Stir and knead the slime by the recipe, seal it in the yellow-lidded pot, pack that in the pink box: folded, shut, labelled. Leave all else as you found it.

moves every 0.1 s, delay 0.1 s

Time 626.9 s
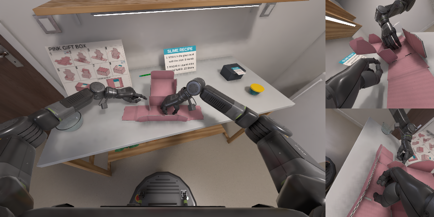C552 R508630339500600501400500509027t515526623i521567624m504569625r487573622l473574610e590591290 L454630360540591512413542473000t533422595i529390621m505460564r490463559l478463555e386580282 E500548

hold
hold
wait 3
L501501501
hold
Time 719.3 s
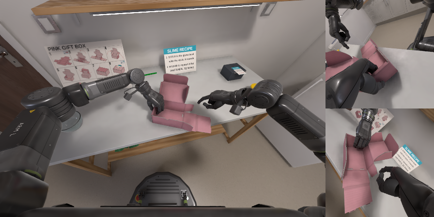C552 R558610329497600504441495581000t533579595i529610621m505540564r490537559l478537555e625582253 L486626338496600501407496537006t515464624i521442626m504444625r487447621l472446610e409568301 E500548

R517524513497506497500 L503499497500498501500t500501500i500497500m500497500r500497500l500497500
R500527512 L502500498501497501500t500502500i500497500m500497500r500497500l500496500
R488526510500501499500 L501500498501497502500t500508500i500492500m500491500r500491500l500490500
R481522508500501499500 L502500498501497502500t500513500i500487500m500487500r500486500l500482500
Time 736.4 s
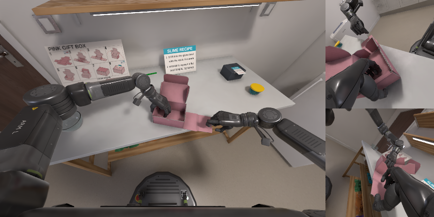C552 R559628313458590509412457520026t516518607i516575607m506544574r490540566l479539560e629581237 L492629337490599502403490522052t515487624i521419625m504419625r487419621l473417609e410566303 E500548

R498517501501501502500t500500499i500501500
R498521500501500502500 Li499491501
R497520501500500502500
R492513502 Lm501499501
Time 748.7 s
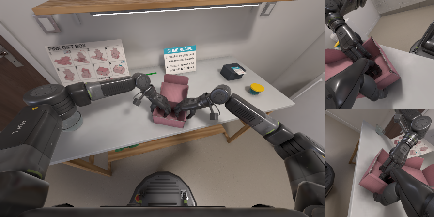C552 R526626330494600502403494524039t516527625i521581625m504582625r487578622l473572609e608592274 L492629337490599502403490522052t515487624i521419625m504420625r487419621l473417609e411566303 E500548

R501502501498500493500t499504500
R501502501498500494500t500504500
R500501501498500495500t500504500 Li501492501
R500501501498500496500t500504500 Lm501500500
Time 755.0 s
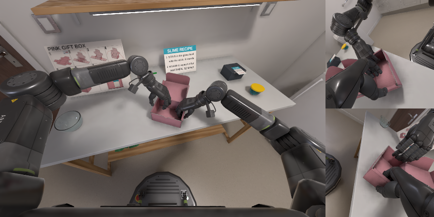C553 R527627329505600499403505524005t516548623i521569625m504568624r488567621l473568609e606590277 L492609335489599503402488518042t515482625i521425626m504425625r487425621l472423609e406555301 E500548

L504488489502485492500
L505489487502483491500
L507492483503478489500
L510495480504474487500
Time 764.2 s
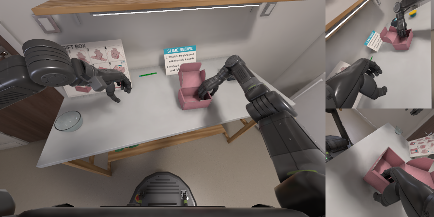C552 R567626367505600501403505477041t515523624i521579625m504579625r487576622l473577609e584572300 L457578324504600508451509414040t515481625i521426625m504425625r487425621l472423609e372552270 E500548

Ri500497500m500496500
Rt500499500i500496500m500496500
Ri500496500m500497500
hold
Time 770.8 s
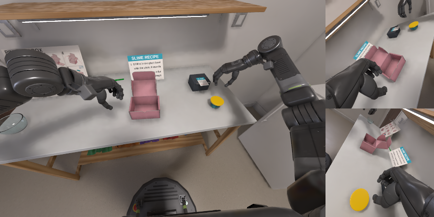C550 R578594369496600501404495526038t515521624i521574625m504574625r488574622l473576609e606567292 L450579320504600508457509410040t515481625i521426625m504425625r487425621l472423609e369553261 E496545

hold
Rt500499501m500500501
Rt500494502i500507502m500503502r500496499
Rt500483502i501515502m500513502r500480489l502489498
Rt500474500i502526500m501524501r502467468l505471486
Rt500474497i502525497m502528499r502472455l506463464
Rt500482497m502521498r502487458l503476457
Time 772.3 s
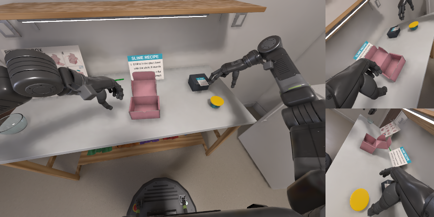C550 R579595368496600501404496528096t515488623i524606624m506607625r490540567l479539560e607568291 L450580321506600507458509410040t515481625i521426625m504425625r487425621l472423609e368553260 E496545

R512543488498517496500 L470520513494484480500
R508548491499511497500 L467522514493482478500
R503539496500504499500 L467523515492482478500
R500520498 L469524516492482478500
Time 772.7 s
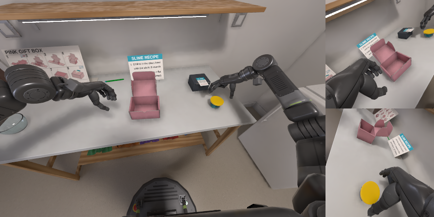C550 R582614365500600500410500544096t515488623i524606624m506607625r490540566l479539559e612576283 L438589327534594502484508402040t515481625i521426625m504425625r487425621l472423609e363558247 E496545

L473524516493483477500
L478525517495486476500
L485527520496490475500
L492529524499496473500
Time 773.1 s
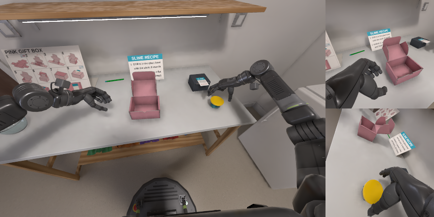C550 R582615365500600500410500544096t515488623i524606624m506607625r490540566l479539559e612577282 L430599335563577503505500400040t515481625i521426625m504425625r487425621l472423609e362561240 E496545

L499530527501499472500
L502531529502499472500
L503525523502499477500
L501513511502499488500
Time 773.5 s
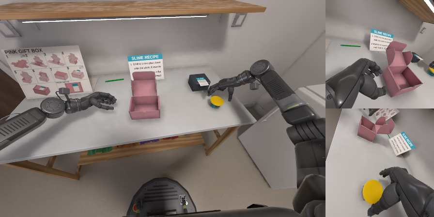C550 R582615365500600500410500544096t515488623i524606624m506607625r490540566l479539559e612577282 L431610345586551505506499400040t515481625i521426625m504425625r487425621l472423609e364571245 E496545

hold
hold
L501499499
hold
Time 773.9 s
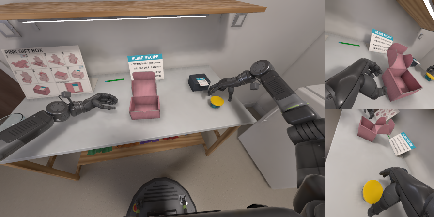C550 R582615365500600500410500544096t515488623i524606624m506607625r490540566l479539559e612577282 L431611347589546506507500400040t515481625i521426625m504425625r487425621l472423609e366577246 E496545

hold
R500499501
hold
R500499500
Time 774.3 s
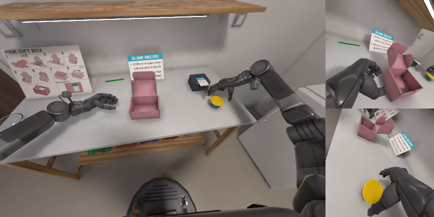C550 R583615366500600500410500544096t515488623i524606624m506607625r490540566l479539559e612577282 L431611347589546506507500400040t515481625i521426625m504425625r487425621l472423609e367577246 E496545

hold
hold
hold
hold
hold
hold
hold
hold
hold
hold
hold
R500499499
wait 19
R500500499t500503501i500498501m500499500
R500506499t500510501i500492501m500495500
R500513498
R499517498m500495500
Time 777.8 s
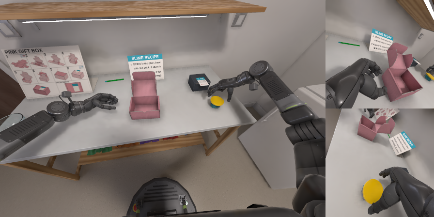C550 R582618365500600500410500544090t515496624i524598626m506603625r490540566l479539559e612578282 L431611347589546506507500400040t515481625i521426625m504425625r487425621l472423609e367577246 E496545

R499516498t500506500i500496500m500495500
R500509498t500507500i500495500m500495500
Rt500507500i500495500m500495500
R500499499t500507500i500495500m500495500
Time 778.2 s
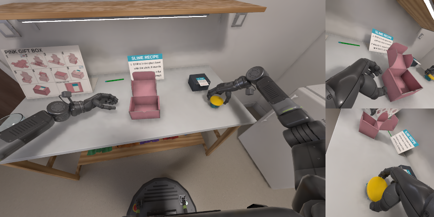C550 R582622365500600500410500544078t515502624i524594625m506597625r490540566l479539559e612580281 L431611347589546506507500400040t515481625i521426625m504425625r487425621l472423609e367577246 E496545

Rt500501500i500501500m500495500
Rm500495500
Rt501508500i500496500m500497500
Rt501522500i499489501m500492500r500500497l500501498
Rt502534496i499483500m500486499l501500497
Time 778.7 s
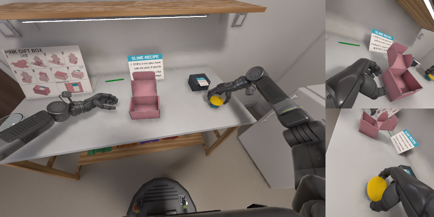C550 R582623365500600500410500544075t515503624i524593625m506594625r490540566l479539559e612580281 L431611347589546506507500400040t515481625i521426625m504425625r487425621l472423609e367577246 E496545

Rt502536496i499482501m500484499r500500497l501500497
Rt502535495i499482500m500483499r500500497l501500497
Rr500500497
Ri498482500r500500497l500500498
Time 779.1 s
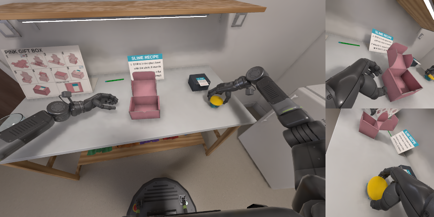C550 R582622365500600500410500544073t515506624i524593625m506594625r490540562l479539556e612580281 L431611347589546506507500400040t515481625i521426625m504425625r487425621l472423609e367577246 E496545

Rr500500497l500500498
hold
Rr500501497l500501498
hold
hold
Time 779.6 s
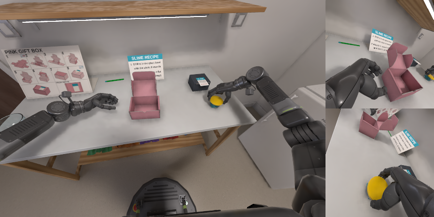C550 R582622365500600500410500544073t515506625i524592625m506594625r491540558l479540552e612580281 L431611347589546506507500400040t515481625i521426625m504425625r487425621l472423609e367577246 E496545

R500493499r499501499l500501499
R500486499
R500480499
R500477499r500501499l500501499e503489501
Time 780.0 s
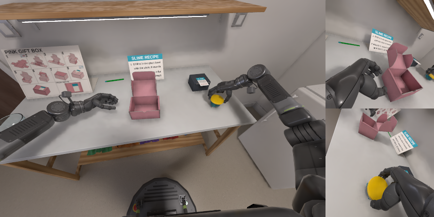C550 R582618365500600500410500544073t515506625i524592625m506594625r490541557l478541552e612578281 L431611347589546506507500400040t515481625i521426625m504425625r487425621l472423609e367577246 E496545

R500471499
R501469499
R500479499
R500490499
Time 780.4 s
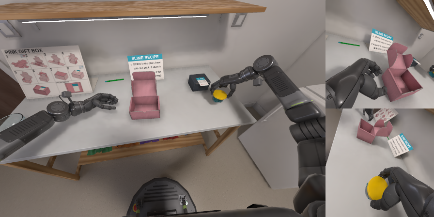C550 R582608365500600500410500544073t515506625i524592625m506594625r490542556l478542551e613574283 L431611347589546506507500400040t515481625i521426625m504425625r487425621l472423609e367577246 E496545

L500499499
hold
R496498498
R476492495
R454486491
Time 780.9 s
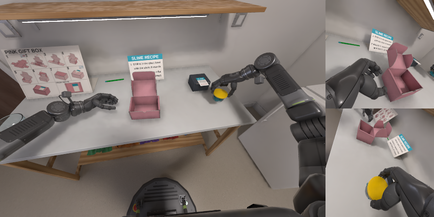C550 R581607365500600500410500544073t515506625i524592625m506594625r490542556l478542551e613574282 L431611347589546506507500400040t515481625i521426625m504425625r487425621l472423609e366577246 E496545

R441482488500499500500
R440482487500498500500
R440483488500498501500e488499513
R440485490e485498516
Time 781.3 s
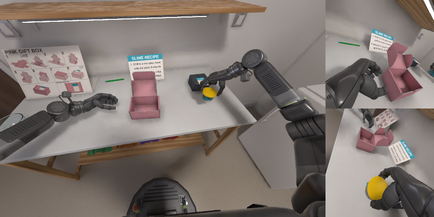C550 R558601360500600500409500542073t515506625i524592625m506594625r490542556l478542551e609575286 L431611347589546506507500400040t515481625i521426625m504425625r487425621l472423609e367577246 E496545

R440487491500498501500
R441491492
R441494493500498500500
R441496494501498500500
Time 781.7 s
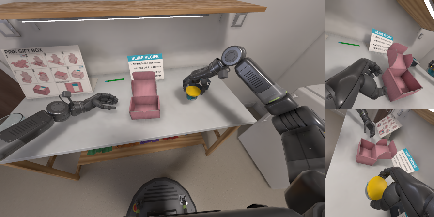C550 R532596357500600500409500540073t515506625i524592625m506594625r490542556l478542551e599575295 L431611347589546506507500400040t515481625i521426625m504425625r487425621l472423609e367577246 E496545

R441498495500498501500
R440499495500498501500
R441499496
R443500496501498500500e461496517
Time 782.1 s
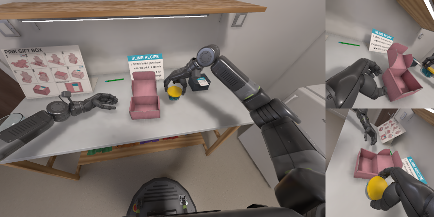C550 R508596355500600500407500538073t515506625i524592625m506594625r490542556l478542551e584575303 L431611347589546506507500400040t515481625i521426625m504425625r487425621l472423609e367577246 E496545

R451500496
R459501497
R465502498t501534495r500501500
R466502499
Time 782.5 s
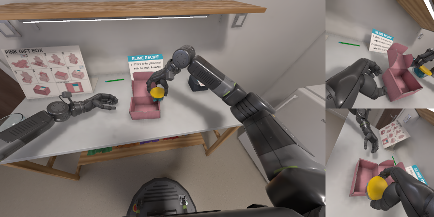C550 R488597354500600500407500536073t515506625i524592625m506594625r490542556l478542551e571574308 L432612347589546506507500400040t515481625i521426625m504425625r487425621l472423609e367578246 E496545

R466502499
R468502498
R480501499
R493500499
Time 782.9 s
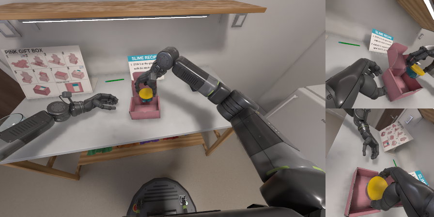C550 R475598354500600500407500536072t514506624i524592625m506594625r490543556l478542551e562574310 L432612347589546506507500400040t515481625i521426625m504425625r487425621l472423609e367578246 E496545

hold
hold
hold
hold
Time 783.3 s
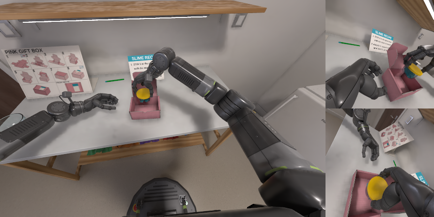C550 R473599354500600500407500536072t514506624i524592625m506594625r490543556l478542551e560574310 L432611347589546506507500400040t515481625i521426625m504425625r487425621l472423609e367577246 E496545

R501498499
R502498498
hold
hold
hold
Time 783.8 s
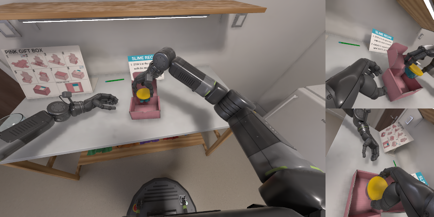C550 R473598354500600500407500536072t514506624i524592625m506594625r490543556l478542551e561574310 L432612347589546506507500400040t515481625i521426625m504425625r487425621l472423609e367577246 E496545

R500510499t503534495
R500522499500499500500
R500531499
R501531499
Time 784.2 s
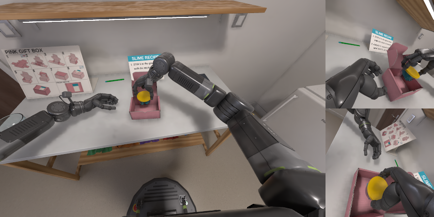C550 R473606354500600500407500536073t514506624i524592625m506594625r490543556l478542551e561578309 L432612347589546506507500400040t515481625i521426625m504425625r487425621l472423609e367577246 E496545

R501530498
R501527499
R501520499e501507498
R501513499
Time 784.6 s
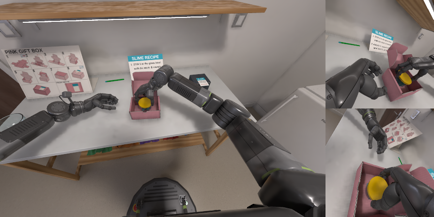C550 R473618354500600500406500535073t514506624i524592625m506594625r490543556l478542551e561584306 L432611347589546506507500400040t515481625i521426625m504425625r487425621l472423609e367577246 E496545

R501508500
R501507499
R501505499
hold
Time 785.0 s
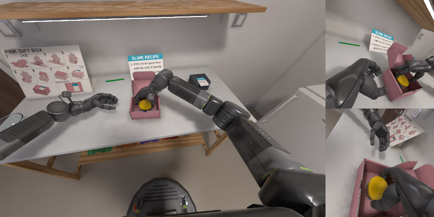C550 R473621354500600500407500536073t514506624i524592625m506594625r490543556l478542551e561585306 L432611347589546506507500400040t515481625i521426625m504425625r487425621l472423609e367577246 E496545

hold
Rt504534495i497481500
Rt503526497i498486500m501487499
R500499499t501509500i499495500m500496500
R500500499t499500500i501500500m500501500
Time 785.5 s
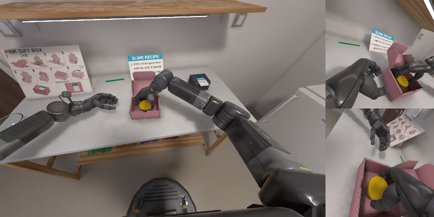C550 R473622354500600500407500536073t515505624i523593625m506594625r490543556l478542551e561585306 L432611347589546506507500400040t515481625i521426625m504425625r487425621l472423609e367577246 E496545

Rt499499500i501501500m500502500
Rt499499500i500502500m500502500
Rt499499500i500502500m500502500
Rt500494500i500505500m500505500r500499501l500499501
Rt500489500i500508500m500508500r500497503
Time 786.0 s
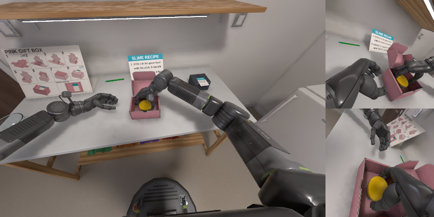C550 R473622354500600500407500536079t514502624i524595625m506597625r490543556l478542551e561585306 L432611347589546506507500400040t515481625i521426625m504425625r487425621l472423609e367577246 E496545

R501497499t501491500i500506500m500505500r500498506l501498505
R501488499t501496500i499501500m500501500r500499504l501499503
R501477499m500498500r500500503l501499506
R501471498t500501500i500498500r500500502l500499504
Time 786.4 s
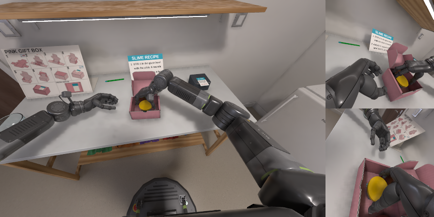C550 R473619354500600500407500536095t515492624i524601625m506602625r490540561l479540555e561583307 L432611347589546506507500400040t515481625i521426625m504425625r487425621l472423609e367577246 E496545

R501469497r500500502l500499504
R501465495r500500502l500500502
R503462493r500500502
R510463492498503502500r500500502
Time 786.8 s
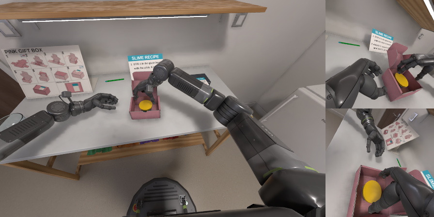C550 R473606352500600500407500536092t515493624i524600625m506601625r490540564l478539559e562577309 L432611347589546506507500400040t515481625i521426625m504425625r487425621l472423609e367577246 E496545

R520466492495506504500r500500502
R538476495491512506500
R552483498487518509500e545503489
R559490500485521510500
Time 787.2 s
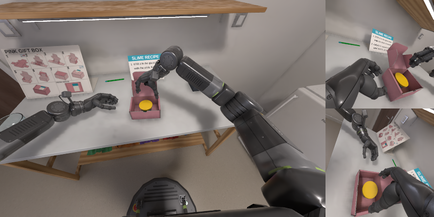C550 R484594350493599492412497547092t515493624i524600625m506601625r490540566l478539559e575576307 L432611347589546506507500400040t515481625i521426625m504425625r487425621l472423609e367577246 E496545

R560490501485521511500
R560490500485521511500
R556491500485520510500
R536494499490512506500
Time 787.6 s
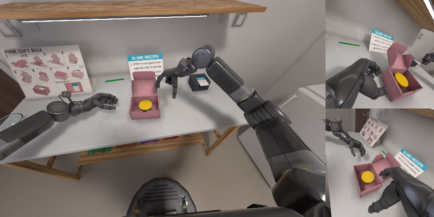C550 R507590350472593477431498572092t515493624i524600625m506601625r490540566l478539559e594579297 L431611347589546506507500400040t515481625i521426625m504425625r487425621l472423609e367577246 E496545

R514498499
hold
R499500500500500500500
hold
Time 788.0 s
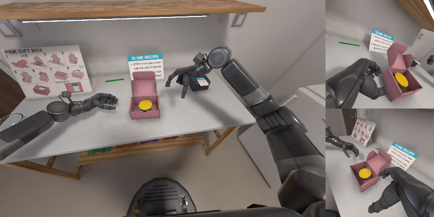C550 R513589350467591473436500577092t515493624i524600625m506601625r490540566l479539559e596579296 L431611347589546506507500400040t515481625i521426625m504425625r487425621l472423609e367577246 E496545

hold
Lt500507501i500491500m500497500r500499500
Lt499525500i500475498m499483500r500490500l500496500
Lt499541493i500457489m499465494r500474498l499483497
Lt500543486i500459486m500456488r500454489l497468489
